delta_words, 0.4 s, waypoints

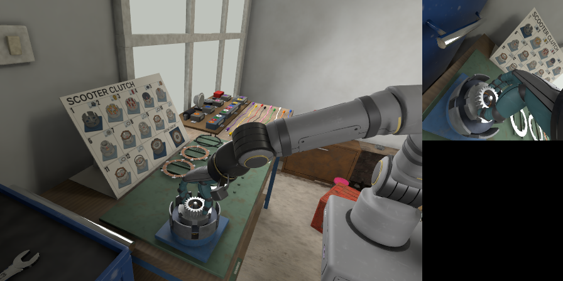R -8 369 405, 0 100 0, -80 0 60, 42, tips 13 12 104, 19 67 105, 5 67 105. Base. Camera 1279, 3 45 89, 100 -7 0

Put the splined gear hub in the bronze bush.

R right 0 open 5t500498500i501504500m500503500 B500500500
